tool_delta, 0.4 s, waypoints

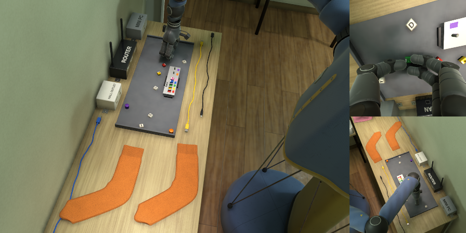R 62 1074 1232, -3 100 2, -44 0 -90, 4, tips 0 -15 159, 15 15 161, -15 9 159. Camera 1098, 6 79 62, 100 -8 0

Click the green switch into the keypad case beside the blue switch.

R526550461501474449496t500503498i500496498m500500500
